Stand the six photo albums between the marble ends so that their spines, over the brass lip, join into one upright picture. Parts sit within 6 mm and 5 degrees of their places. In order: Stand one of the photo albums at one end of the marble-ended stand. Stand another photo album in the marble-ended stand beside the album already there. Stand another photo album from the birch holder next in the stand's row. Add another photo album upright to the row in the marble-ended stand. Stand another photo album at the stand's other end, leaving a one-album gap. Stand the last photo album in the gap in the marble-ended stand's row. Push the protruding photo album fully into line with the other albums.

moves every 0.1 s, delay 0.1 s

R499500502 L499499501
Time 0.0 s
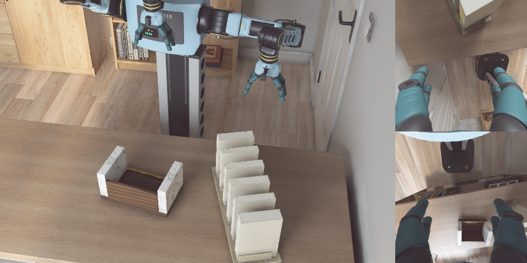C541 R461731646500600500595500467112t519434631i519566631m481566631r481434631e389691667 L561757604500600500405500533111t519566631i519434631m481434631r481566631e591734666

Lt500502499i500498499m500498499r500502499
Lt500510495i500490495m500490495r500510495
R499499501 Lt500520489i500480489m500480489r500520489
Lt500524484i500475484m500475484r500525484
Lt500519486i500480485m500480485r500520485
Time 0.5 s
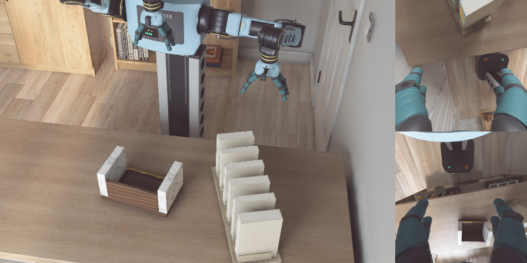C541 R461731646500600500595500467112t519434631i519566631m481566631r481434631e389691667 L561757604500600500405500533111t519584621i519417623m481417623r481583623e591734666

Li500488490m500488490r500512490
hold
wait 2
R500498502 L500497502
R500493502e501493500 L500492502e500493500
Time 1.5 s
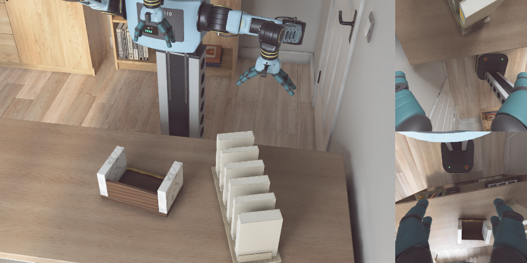C541 R461727646500600500595500467112t519434631i519566631m481566631r481434631e389687667 L561752604500600500405500533111t519595613i519406613m481406613r481594613e591730666

R499474502e501476499 L499474501e500476499
R499475501e501475499 L499474502e500475500
R499475501e501474499 L499474502e500474500
R499473501e501473500 L499473502e500473500
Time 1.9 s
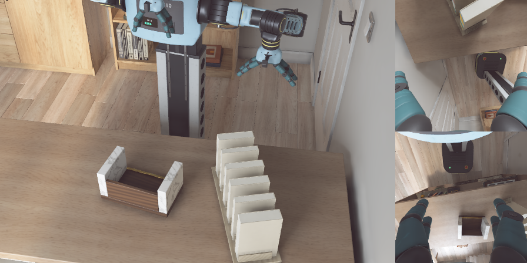C541 R461717646500600500595500467112t519434631i519566631m481566631r481434631e389678667 L561743604500600500405500533111t519595613i519406613m481406613r481594613e590721665

R500474502e501474500 L500474502e500474500
R500475502e501475499 L500475501e500475500
R500474502e501475499 L500474501e500474500
R499474502e500475499 L499473501e500474500
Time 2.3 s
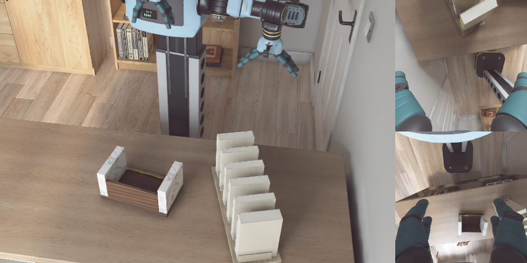C541 R461707646500600500595500467112t519434631i519566631m481566631r481434631e389666667 L561732604500600500405500533111t519595613i519406613m481406613r481594613e590710666

R499476501e500475499 L499475502e500474501
R499482502e499477499 L499481502e500477502
R499490502 Le500485501
hold
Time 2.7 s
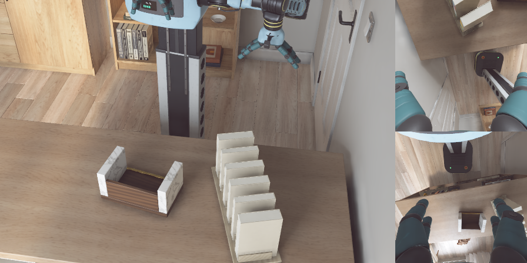C541 R461699646500600500595500467112t519434631i519566631m481566631r481434631e389659667 L561725604500600500405500533111t519595613i519406613m481406613r481594613e591702666

L499498501
hold
hold
hold
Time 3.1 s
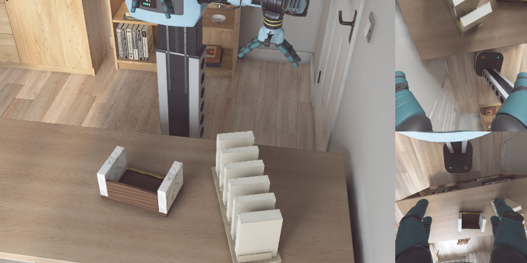C541 R461699646500600500595500467112t519434631i519566631m481566631r481434631e389659667 L561725604500600500405500533111t519595613i519406613m481406613r481594613e591702666

hold
B499503494
B498507483
R500499501 B496513470
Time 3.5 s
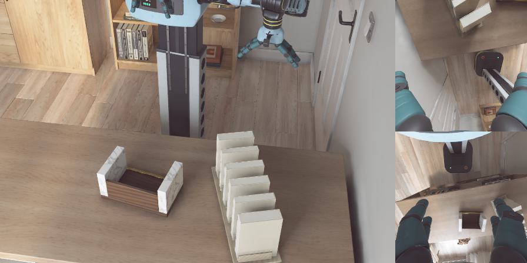C541 R461699646500600500594500466112t519434631i519566631m481566631r481434631e389659667 L560724603500600500406500534111t519595613i519406613m481406613r481594613e591702665

B494518458
B493523448
B493527439
B492530432
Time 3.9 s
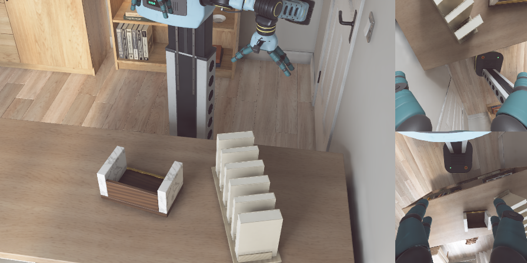C541 R461699648500600500587500451112t519434631i519566631m481566631r481434631e393658681 L551724589500600500413500549111t519595613i519406613m481406613r481594613e591702645

B491532428
B491533426
B492532426
B492531429
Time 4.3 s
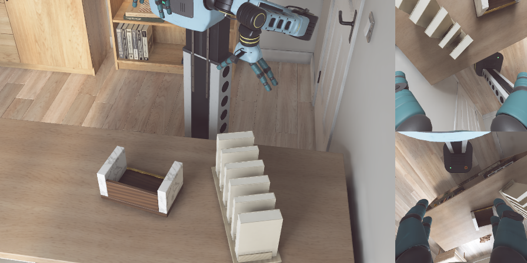C541 R460699651500600500574500433112t519434631i519566631m481566631r481434631e402659699 L535724573500600500426500567111t519595613i519406613m481406613r481594613e587702619

B492529434
B493526441
B494522450
B495517460
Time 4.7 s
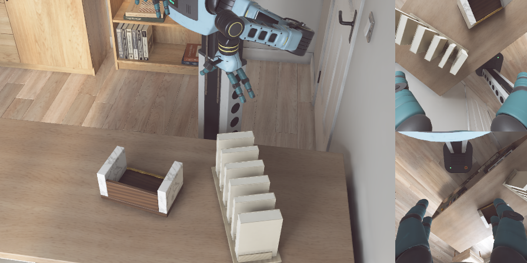C541 R461699653500600500561500420112t519434631i519566631m481566631r481434631e412659711 L520725563500600500439500580111t519595613i519406613m481406613r481594613e579702598

B496512472
B498506486
hold
hold
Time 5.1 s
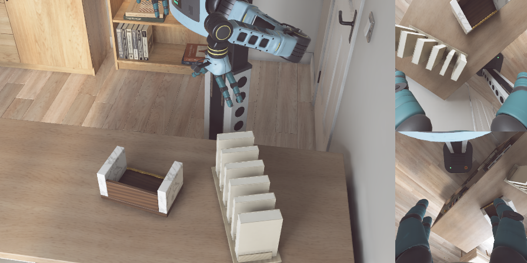C541 R461699654500600500556500417112t519434631i519566631m481566631r481434631e415659714 L515724561500600500444500583111t519595613i519406613m481406613r481594613e576702593

hold
hold
hold
B502503498
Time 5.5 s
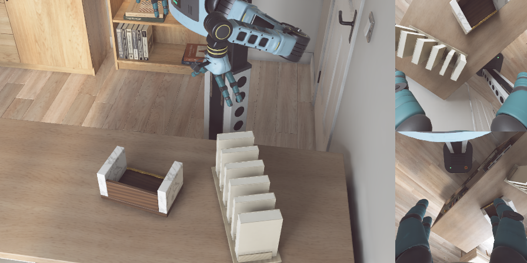C541 R460699654500600500556500417112t519434631i519566631m481566631r481434631e415658714 L515724561500600500444500583111t519595613i519406613m481406613r481594613e576702593

B506509492
B510514488
B509513490
hold
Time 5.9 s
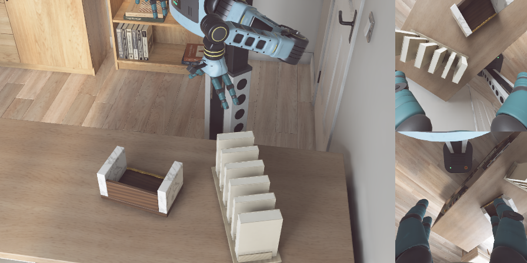C541 R459699649500600500554500416112t519434631i519566631m481566631r481434631e415659711 L511725555500600500446500584111t519595613i519406613m481406613r481594613e573702585

hold
hold
hold
hold
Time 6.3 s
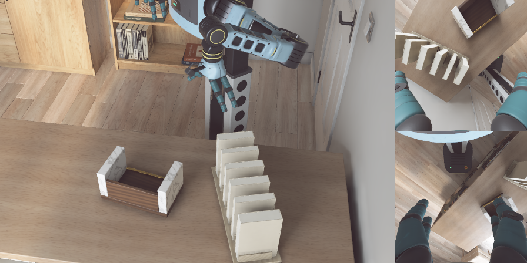C541 R459698651500600500554500416112t519434631i519566631m481566631r481434631e415658711 L511724556500600500446500584111t519595613i519406613m481406613r481594613e573702585

hold
hold
hold
hold
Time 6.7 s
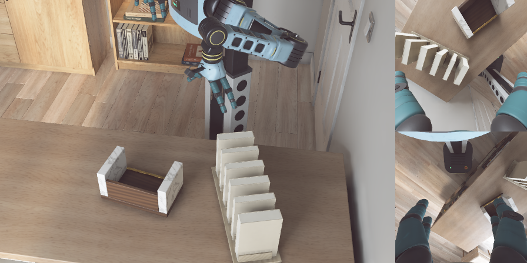C541 R459699649500600501554500416112t519434631i519566631m481566631r481434631e415659711 L511725554500600501446500584111t519595613i519406613m481406613r481594613e573702585

hold
hold
hold
hold
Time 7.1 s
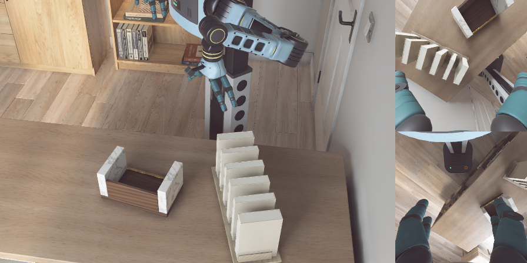C541 R459699650500600500554500416112t519434631i519566631m481566631r481434631e415659711 L511724555500600500446500584111t519595613i519406613m481406613r481594613e573702585

L500500501
L498500502
L494500503500499501500
L490501502500498501500e493501495
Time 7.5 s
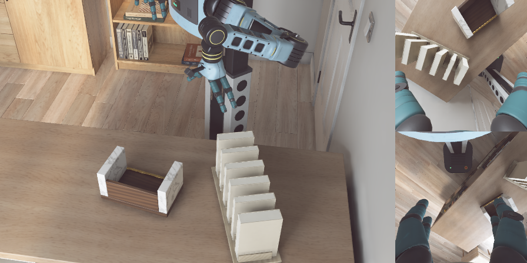C541 R459699650500600500554500416112t519434631i519566631m481566631r481434631e415659711 L510725555500600500446500584111t519595613i519406613m481406613r481594613e573702585

L486502501500497501500e489500492
L482503500500496501500e487499491
L479503500500495500500e485498490
L477501501499493500500e485497490
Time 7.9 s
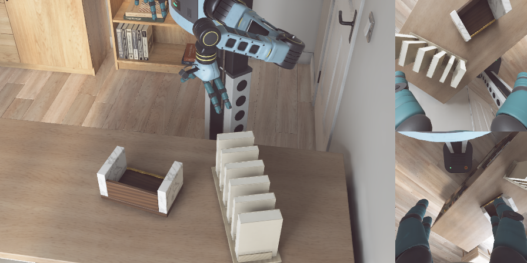C541 R459699650500600500554500416112t519434631i519566631m481566631r481434631e415659711 L505726555499600501443499582111t519595613i519406613m481406613r481594613e570702583

L477500500497492500500e485493490
L478499499496490499500e485489491
L479497496495489499500e485485491
L482495493494486498500
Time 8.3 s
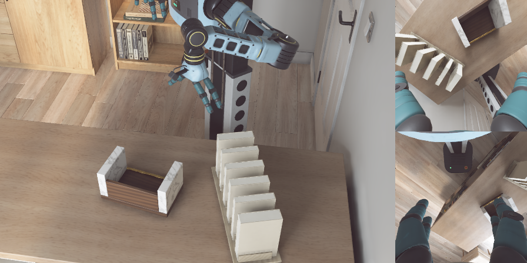C541 R459699650500600500554500416112t519434631i519566631m481566631r481434631e415659711 L496726553501600497433503574111t519595613i519406613m481406613r481594613e563698578

L487493490492484498500e487481493
L493491486490481497500e490483496
Re500498499 L502489482489477498500e497472501
L511487477488474498500e502468505
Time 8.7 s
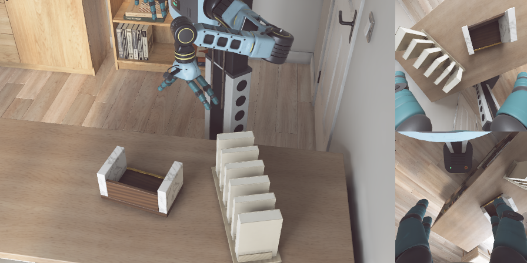C541 R459699650500600500554500416112t519434631i519566631m481566631r481434631e415658711 L492724549506599488420512558111t519595613i519406613m481406613r481594613e559692576

L524483470486468499500e510464511
L540480463484461500500e518463517
L553481462485458501500e524469521
L561485467487459503500e526477523
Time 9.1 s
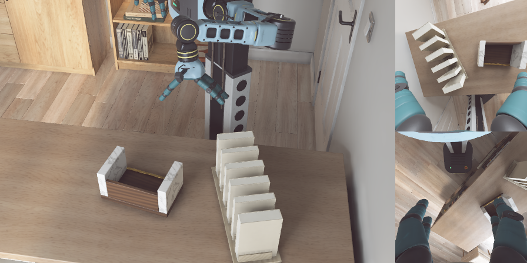C541 R459699650500600500554500416112t519434631i519566631m481566631r481434631e415658711 L502718537513596476404518520111t519595613i519406613m481406613r481594613e564681581

L568489471488458504500e528486524
L574495476490458506500e531493527
L579502481492457507500e532501528
L580511488495458508500e532508528
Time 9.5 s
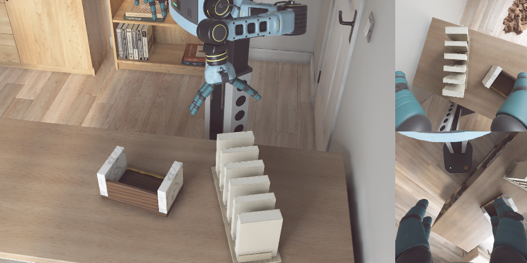C541 R459699650500600500554500416112t519434631i519566631m481566631r481434631e415658711 L527716527519594473406510469111t519595613i519406613m481406613r481594613e575677590

L579520495497459509500e531515528
L574530502499461510500e529522527
L567538508501463511500e526526526
L558545513503466511500e522529524
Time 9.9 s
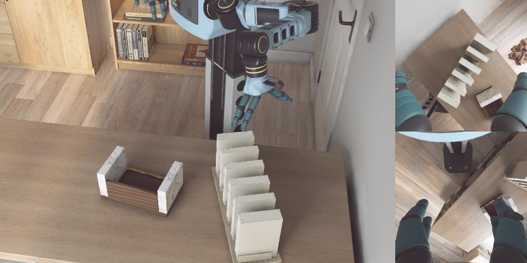C541 R459699650500600500554500416112t519434631i519566631m481566631r481434631e415658711 L553726526518596481430498428111t519595613i519406613m481406613r481594613e585683600

L547549517505469511500e518529522
L537550519506473511500e514532518
L527549519506477510500e511530516
Re500500499 L519546519506480509500e507529513
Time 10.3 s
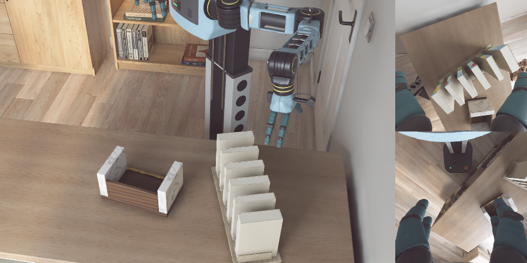C541 R459699650500600500554500416112t519434631i519566631m481566631r481434631e415658711 L567743532509599492459496409111t519595613i519406613m481406613r481594613e591694608

L512540517506484508500e505524511
L507533515505487506500e503522509
L503525512504491505500e502516507
L501516509503494503500e500511502
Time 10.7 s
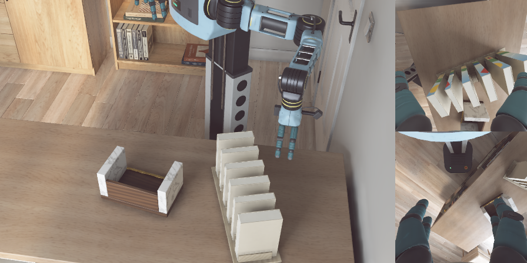C541 R459699650500600500554500416112t519434631i519566631m481566631r481434631e415659711 L570756537502600499476499403111t519595613i519406613m481406613r481594613e592702611

L500508506
hold
L501500502
hold
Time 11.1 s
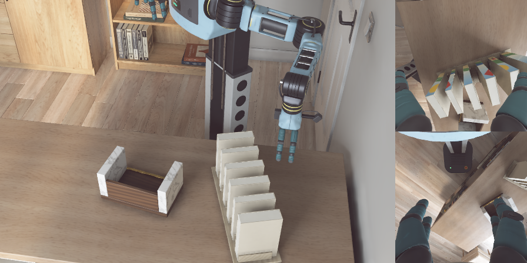C541 R459699650500600500554500416112t519434631i519566631m481566631r481434631e415659711 L570758538500600500478501402111t519595613i519406613m481406613r481594613e592703611

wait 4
L500498502
L500498503
hold
hold
hold
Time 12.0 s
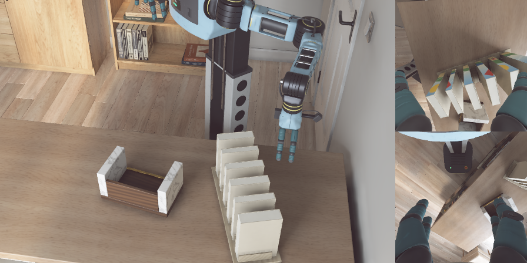C541 R459699650500600500554500416112t519434631i519566631m481566631r481434631e415659711 L570758538500600500478500402111t519595613i519406613m481406613r481594613e593703612

L496500495499506500500t500497502i500503502m500503502r500497502
L490502489499513500500t500486509i500513509m500513509r500487509
L483503480498521499500i500513509m500513509r500487509
L477504473497528498500t500488507i500513508m500513508r500487508
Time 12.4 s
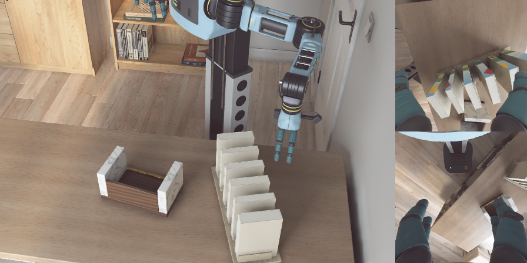C541 R459699650500600500554500416112t519434631i519566631m481566631r481434631e415659711 L569759536500600500469500405111t519586619i519412618m481412618r481587618e591702608

L474505468496533497500t500495503e483498470
L472505466496535497500t500496503i500502501m500502501r500498501e480500469
L471505465496536498500t500497502i500508504m500508504r500492504
L471505465496536498500t500489505i500520508m500520508r500480508
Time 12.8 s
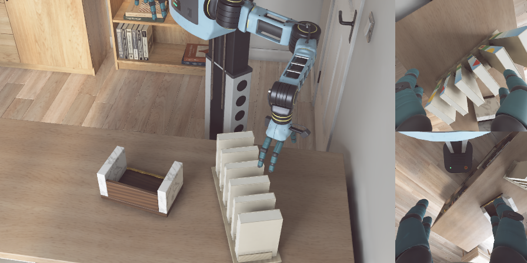C541 R459699650500600500554500416112t519434631i519566631m481566631r481434631e415658711 L560761524502600496436499424111t519578624i519421623m481421623r481578623e584702597

L472505466496536498500t500497501i500506503m500506503r500494503
L474505468496536497500t500502499i500496498m500496498r500505498
L476506471495536497500i500490496m500490496
L479507474495534498500
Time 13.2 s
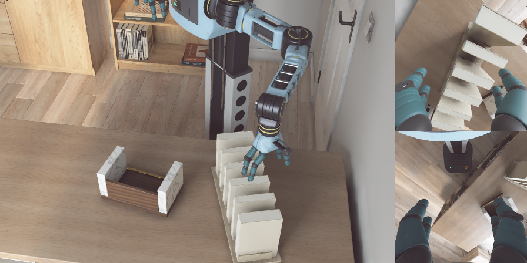C541 R459699650500600500554500416112t519434631i519566631m481566631r481434631e415658711 L551763513502600493412499453111t519573626i519430628m481430628r481570628e577700589

L482510477496526498500
L485514481497517499500r500501499
L490515487
L495514494
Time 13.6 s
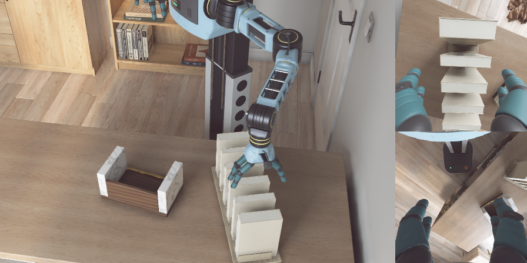C541 R459699650500600500554500416112t519434631i519566631m481566631r481434631e415658711 L543767504501599488401500486111t519577624i519423625m481423625r481577625e568699581

L498509499
hold
hold
L500499502500500500500
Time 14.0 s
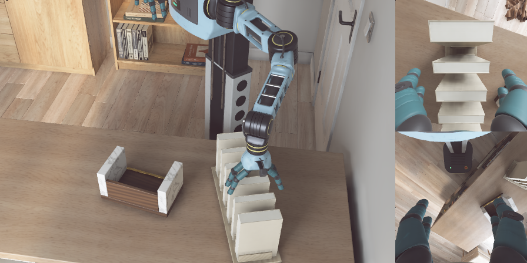C541 R459699650500600500554500416112t519434631i519566631m481566631r481434631e415658711 L543771502501599487401500488111t519577624i519423625m481423625r481577624e567699580

hold
hold
L500507502
L500515502
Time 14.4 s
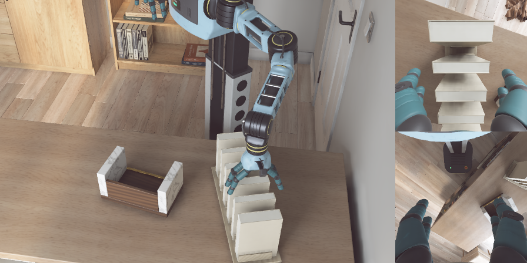C541 R459699650500600500554500416112t519434631i519566631m481566631r481434631e415658711 L542771502501599488401500487111t519577624i519423625m481423625r481577624e566699580

L500522502
L500523502500499500500
L500517502
L499510502
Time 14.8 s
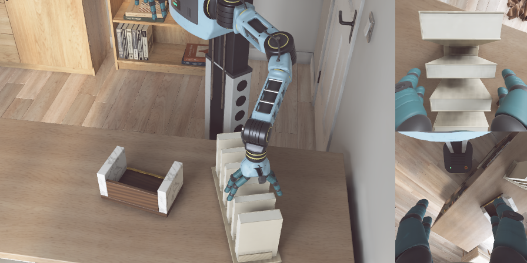C541 R459699650500600500554500416112t519434631i519566631m481566631r481434631e415658711 L542779503501599488401500487111t519577624i519423625m481423625r481577624e564699579

L500504502500500500500
hold
hold
hold
Lt500495503i500507504m500507504r500495503
